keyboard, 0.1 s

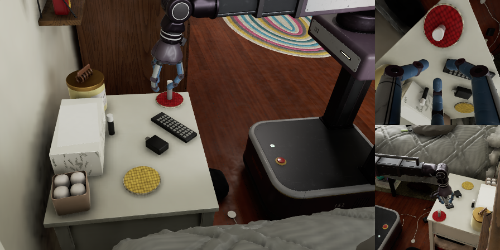R -54 552 879, -16 99 0, 53 9 -84, 36, tips 0 -26 147, 22 13 146, -23 13 146. Camera 648, 3 63 78, 100 -5 0

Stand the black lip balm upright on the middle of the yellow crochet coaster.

> a13 r2 s17 q1 j2
